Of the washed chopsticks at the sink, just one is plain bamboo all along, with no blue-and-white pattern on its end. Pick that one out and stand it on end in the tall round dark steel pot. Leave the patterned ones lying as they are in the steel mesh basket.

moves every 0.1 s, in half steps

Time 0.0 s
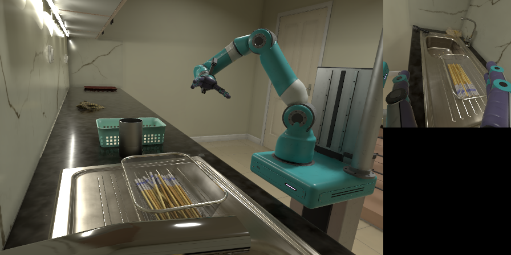C515 R518520458508521403405472486106t500437622i510562623m490562623e563477483

hold
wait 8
R498500496502500500500t500501500i500499500m500499500
R495504476510502502500t500509500i500491500m500491500
R490510454518504507500t500512500i500488500m500488500
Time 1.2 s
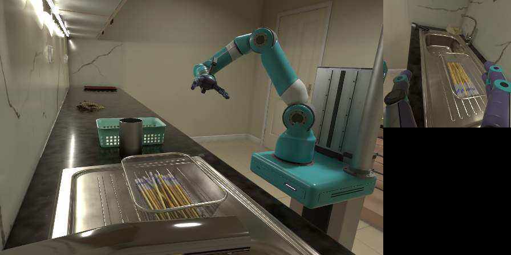C515 R517521455507526404405472485100t500442623i510557624m490557624e563476482

R487518431528506511500t500511499i500489499m500489499
R481524417534506513500t500508499i500490499m500490499
R479528409536508513500t500506500i500489496m500489496
R480534407536508513500t500506500i500488492m500488492
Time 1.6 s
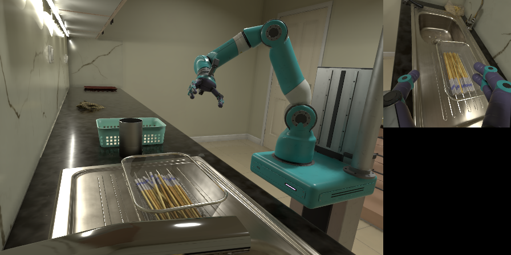C515 R513527438500547412407467482075t500453622i510542621m490542621e569471472

R479538409536508513500t500506498i500486487m500486487
R479542411536508513500t500507495i500488489m500488489
R481546411534508511500t500508492i500489493m500489493
R481550411534508513500t500509490i500490498m500490498
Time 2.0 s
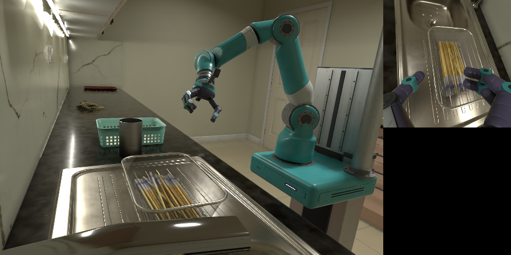C515 R509536420492567426409464478050t500462616i510526609m490526609e572469463

R481554413534508513500t500511490i500488499m500488499
R483556415534508513500t500509494i500488500m500488500
R483556415532508513500t500507497i500489500m500489500
R483560417532506513500t500506499i500495500m500495500
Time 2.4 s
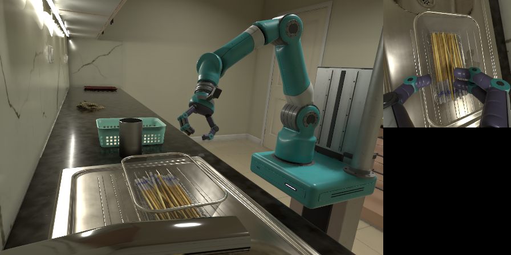C515 R505548402482581444411462474026t500473608i510513609m490513609e570470454

R483562419534506511500t500507500i500496500m500496500
R483564421534506511500t500514500
R483562425530506513500t500506498i500496498m500496498
R487558433526506513500t500503500i500499500m500499500
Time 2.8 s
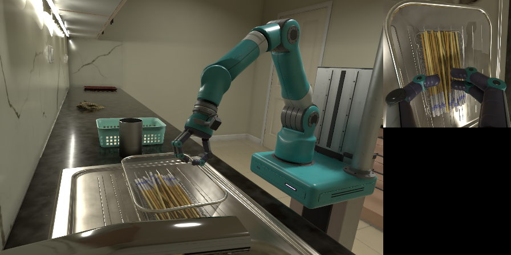C515 R502560389475589462413462469013t500483608i510511609m490511609e564476441

R490548448522504509500t500504500
R491538462516502507500
R495522480508502504500t500504498i500498499m500498499
Rt500509494i500493496m500493496
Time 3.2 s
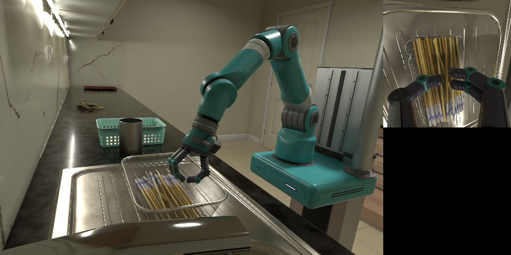C515 R500568380470591473414462467008t500487607i510509609m490509609e561482432

Rt500501500i500501500m500501500
hold
R498502500502500500500t500497503
R498512498508500492500
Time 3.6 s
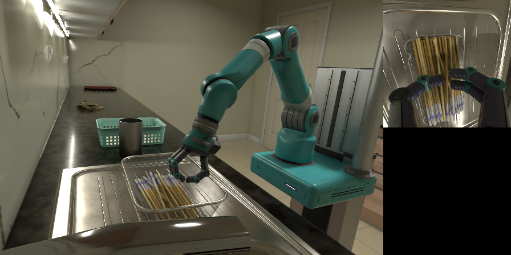C515 R500568381470592474414462467008t500488608i510510609m490510609e561482432

R496522496517500483500
R494534496523500475500
R492540496525500473500
R492546496523500475500
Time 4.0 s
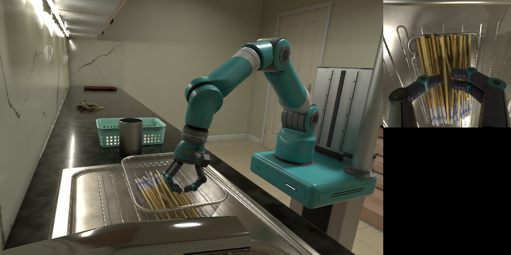C515 R499574380484598487409480463008t500488608i510511609m490511609e554491426

R494550494521500479500
R496548496512500488500
R498538498504500496500
R498526500
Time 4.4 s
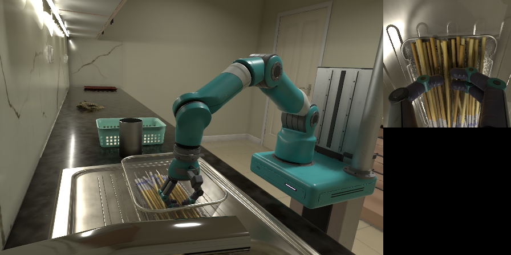C515 R499584379494600497408493461008t500488608i510511609m490511609e549502420

R498518500
R498510500
hold
Rt500499502
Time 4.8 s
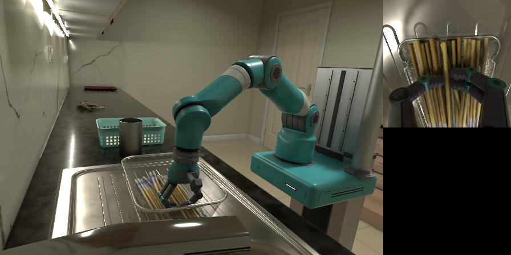C515 R498586379494600497408493461007t500489607i510511609m490511609e548503420

Rm500500501
Rt500498503
Rt500503502i500495500m500496501
hold
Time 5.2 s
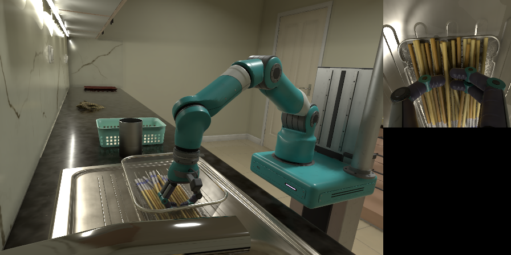C515 R498586379494600497408493461003t500491607i510509609m490509609e548503420

Rt500503501m500495500
Rt500499500i500499500m500499500
Rt500502498i500498499m500499499
Rt500503498m500498499
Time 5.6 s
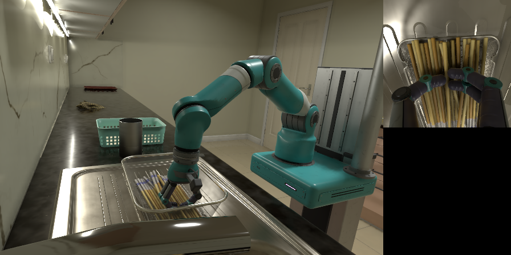C515 R498586379493600497408493461001t500492607i510507609m490507608e548503420

hold
hold
hold
R502498502
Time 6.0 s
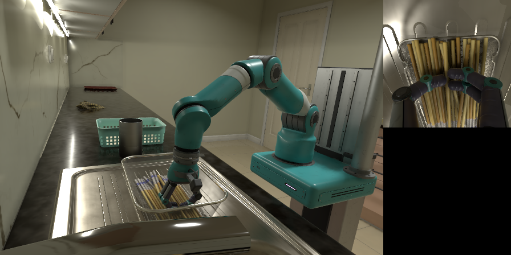C515 R498586379494600497408493461001t500492607i510507609m490507608e548503420

R502490502
R502482502
R502476502
R502472502t500504498i500497499m500497499
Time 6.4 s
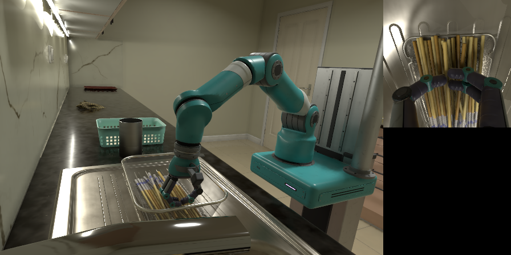C515 R499582380494600496408493461001t500492608i510507609m490507609e549501421

R502466502
R502462502t500505497i500496499m500496499
R504466502t500506496i500495498m500496498
R502478502m500495498
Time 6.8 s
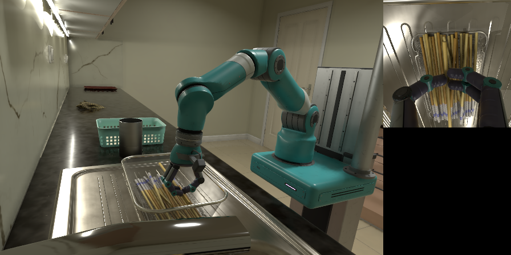C515 R499576380494600496408493461000t500492608i510507609m490507609e551498422

Rt500507495i500495497
Rt500508495i500494497m500494497
hold
R498496500500502500500t500509493i500493496m500493496
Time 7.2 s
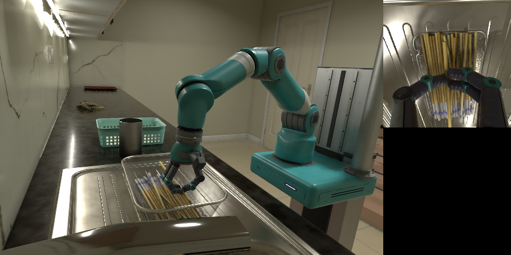C515 R499575380494600497408493462000t500492608i510507609m490507609e551497423

R492472498496506500500
R484444499490508502500
R472420505482514503500t500510492i500492495m500492495
R462406511476518503500
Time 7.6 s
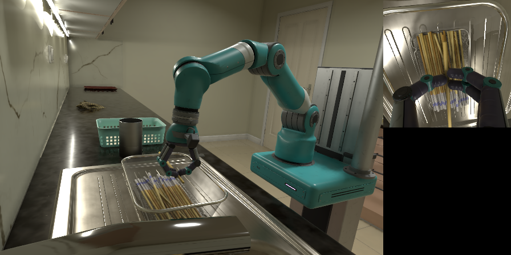C515 R495562380492599488405488470000t500492608i510507609m490507609e551494425

R451402516472522505500t500511492i500491495m500491495
R447406524470524505500
R445412532470524505500t500512491i500490495m500490495
R443416538470524505500
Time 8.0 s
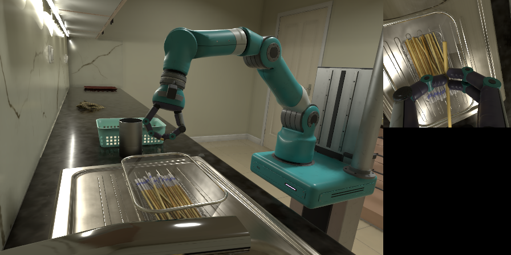C515 R485545384486595472403482487000t500492608i510507609m490507609e550490434

R442424542470524505500t500513490i500490494m500490494
R442428548468524505500t500514488i500489493m500489493
R442434554468524505500
R442438560470524505500
